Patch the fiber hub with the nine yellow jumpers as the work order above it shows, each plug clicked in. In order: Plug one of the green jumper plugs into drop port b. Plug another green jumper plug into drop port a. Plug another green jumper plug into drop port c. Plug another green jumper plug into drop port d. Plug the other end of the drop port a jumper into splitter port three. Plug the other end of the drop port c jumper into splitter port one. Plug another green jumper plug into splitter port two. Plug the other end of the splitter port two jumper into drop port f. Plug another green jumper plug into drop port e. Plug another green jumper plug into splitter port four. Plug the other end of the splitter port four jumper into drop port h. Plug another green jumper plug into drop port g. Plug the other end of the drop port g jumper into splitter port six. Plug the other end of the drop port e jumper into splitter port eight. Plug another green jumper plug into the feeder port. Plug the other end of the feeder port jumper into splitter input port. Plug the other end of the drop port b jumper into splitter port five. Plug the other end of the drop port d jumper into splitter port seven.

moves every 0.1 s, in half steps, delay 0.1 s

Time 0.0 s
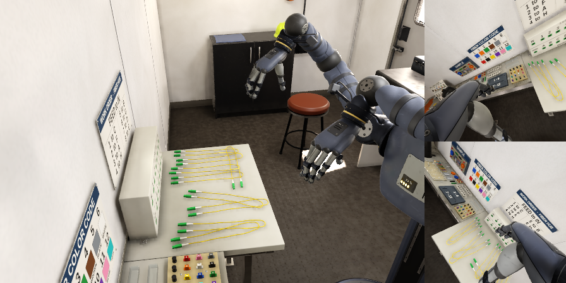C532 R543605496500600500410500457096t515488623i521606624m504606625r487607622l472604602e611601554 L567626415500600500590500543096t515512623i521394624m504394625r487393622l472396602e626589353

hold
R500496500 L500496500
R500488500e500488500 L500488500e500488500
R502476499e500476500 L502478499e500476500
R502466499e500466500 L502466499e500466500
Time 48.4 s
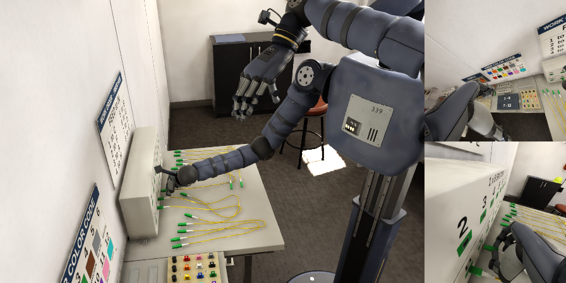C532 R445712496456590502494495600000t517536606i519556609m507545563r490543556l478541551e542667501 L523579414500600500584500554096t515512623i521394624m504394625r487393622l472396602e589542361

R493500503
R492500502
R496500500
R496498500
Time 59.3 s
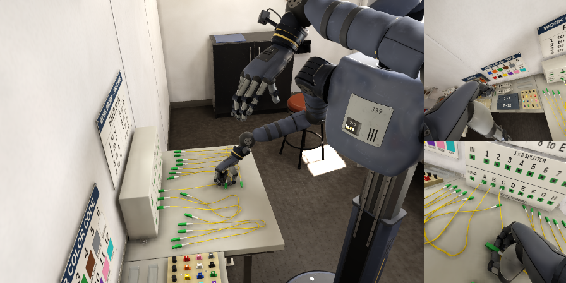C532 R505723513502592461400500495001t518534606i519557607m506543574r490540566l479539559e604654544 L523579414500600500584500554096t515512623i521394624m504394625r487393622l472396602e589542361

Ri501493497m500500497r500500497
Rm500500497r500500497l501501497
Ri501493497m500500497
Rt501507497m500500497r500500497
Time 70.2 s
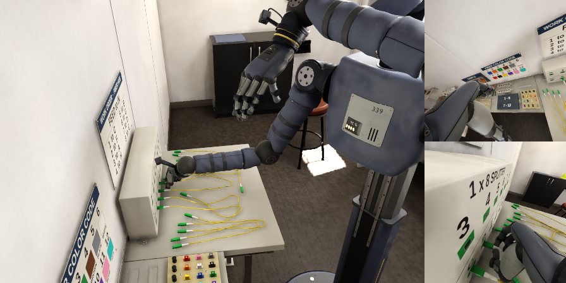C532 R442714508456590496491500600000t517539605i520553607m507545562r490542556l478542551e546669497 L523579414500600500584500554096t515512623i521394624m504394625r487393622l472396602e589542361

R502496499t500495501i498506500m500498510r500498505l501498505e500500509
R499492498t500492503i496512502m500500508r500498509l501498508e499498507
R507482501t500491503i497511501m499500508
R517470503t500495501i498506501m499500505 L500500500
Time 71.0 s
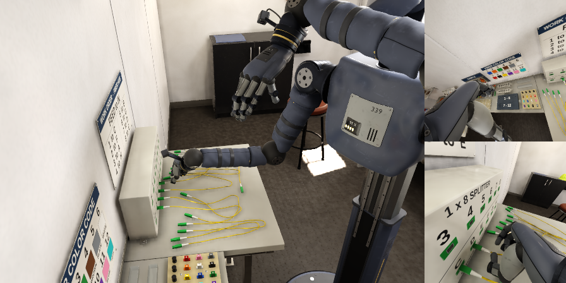C532 R451705509456590496491500600008t517531607i518564608m506544575r490541566l479539559e552671500 L523579415500600500584500554096t515512623i521394624m504394625r487393622l472396602e589542361

R578486477500522500500t500501500i500499500e536508521
R574506450500544500500e513506481 L502500499
R564526437499552498500e500506438
R546542439499548498500e497502427
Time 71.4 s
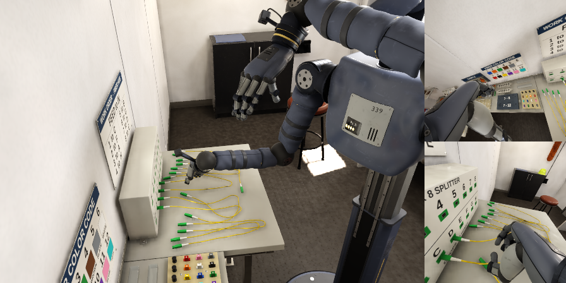C532 R467704502456590506514501599006t517532607i518563608m506543574r490541566l479539559e560674500 L523579415500600500584500554096t515512623i521394624m504394625r487393622l472396602e589542361

R534548449502538499500
R525542464502528499500
R517528479500518500500
R507512492
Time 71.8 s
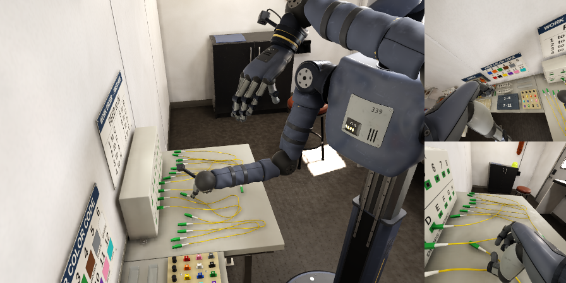C532 R474713493460590518539500592006t517532607i518563608m506543574r490541566l479539559e560674487 L523579414500600500584500554096t515512623i521394624m504394625r487393622l472396602e589542361

hold
hold
R500498500
R496506502
R492518506
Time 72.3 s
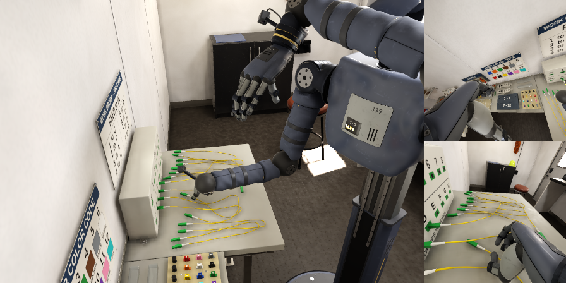C532 R475714492460590518541500591006t517532607i518563608m506543574r490541566l479539559e560674485 L523579414500600500584500554096t515512623i521394624m504394625r487393622l472396602e589542361

R488526508
R490528507
R494526505
R498524501
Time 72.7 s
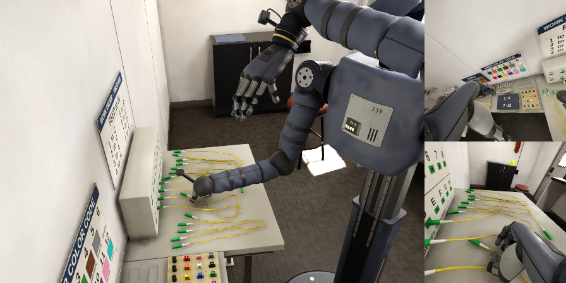C532 R473719494460590518541500591006t517532607i518563608m506543574r490541566l479539559e558673485 L523579415500600500584500554096t515512623i521394624m504394625r487393622l472396602e589542361

R500516500
hold
hold
Rt500503500i500496500
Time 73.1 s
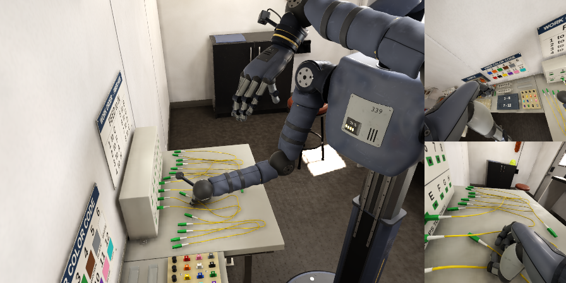C532 R472722494460590518541500591006t517532607i518563608m506543574r490541566l479539559e558673485 L523579414500600500584500554096t515512623i521394624m504394625r487393622l472396602e589542361

Rt500504500i501495500
Ri501495500
Rt500503500i501495500
Rt500502499i500495500
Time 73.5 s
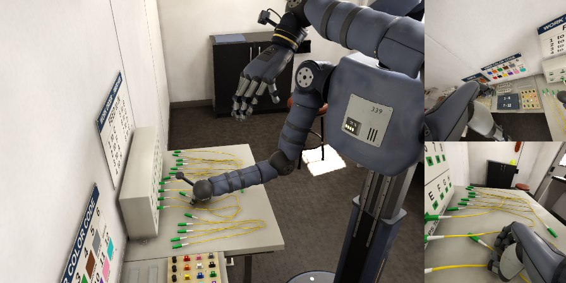C532 R472722494460590518541500591001t518535607i519559608m506543574r490541566l479539559e558673485 L523579414500600500584500554096t515512623i521394624m504394625r487393622l472396602e589542361

Ri500495500
Rt500502499i501495499
Rt500503500i501495499
Ri501495499
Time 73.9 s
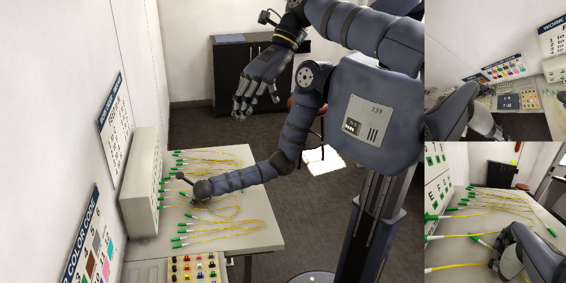C532 R472722494460590518541500591000t518537606i519553608m506543574r490541566l479539559e558673485 L523579414500600500584500554096t515512623i521394624m504394625r487393622l472396602e589542361

Rt500504500i500496499
Rt500505500
hold
Rt500503498i501496497
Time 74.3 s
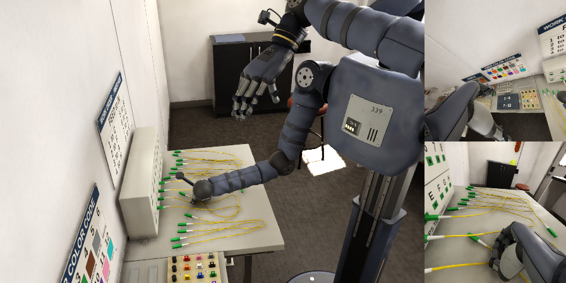C532 R472722494460590518541500591000t517539607i519551609m506543574r490541566l479539559e558673485 L523579414500600500584500554096t515512623i521394624m504394625r487393622l472396602e589542361

Rt501506496i502492495m500500497r500500497l500500498
R507500497i502493495
R515500491m500500497r500500497l501500497
R523498487i501493495m500500497r500500497
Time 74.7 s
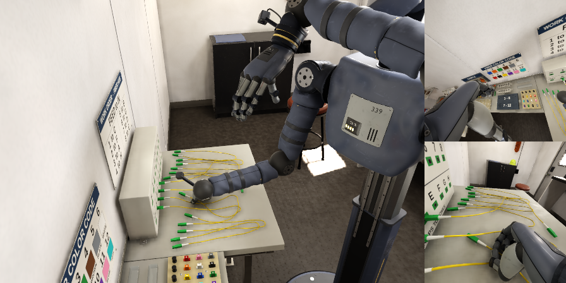C532 R473722494460590518541500591000t518539607i520551609m506543572r490541564l479539558e558673485 L523579414500600500584500554096t515512623i521394624m504394625r487393622l472396602e589542361

R526496486t499507496m500500497l501501498
R526498486m500500497r500500497l500500498
R525500486m500500497r500500497l500500498
R517498490t501505497i498496497m500500499r500500498
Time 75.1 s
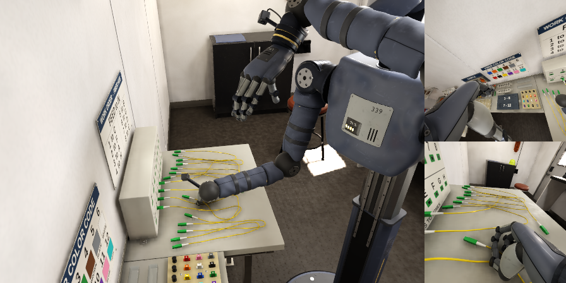C532 R478722491460590518541500591000t517540606i523548607m506543568r490540561l479540555e563674484 L523579414500600500584500554096t515512623i521394624m504394625r487393622l472396602e589542361

R508500494t501499499i497502499m500500502r500500502l501500502
Rt501493500i495512500m500500506r500500504l500500503
R500500500t501490502i496514501m500500506
Rt500492501m500500505l500500502
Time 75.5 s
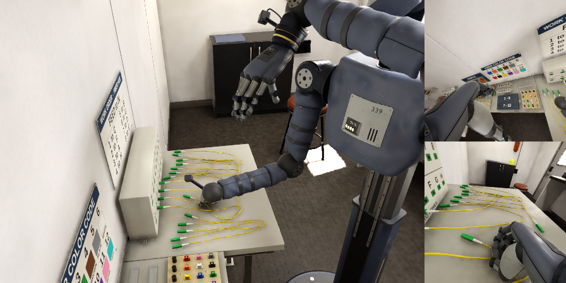C532 R481722489460590518541500591000t517538606i520552607m506543569r490540562l479539556e565675483 L523579414500600500584500554096t515512623i521394624m504394625r487393622l472396602e589542361

Rt500496500r500500502l500500502
Rr500500502
Rr500500502l500500502
Rr500500502
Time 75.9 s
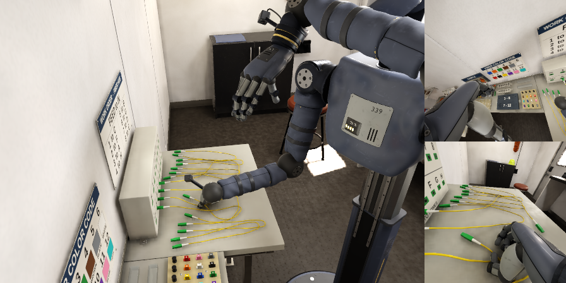C532 R481722489460590518541500591007t517531607i518563608m506543574r490540564l478539558e565675483 L523579414500600500584500554096t515512623i521394624m504394625r487393622l472396602e589542361

Rr500500501
R500492500
R500478500
R496468502499502498500
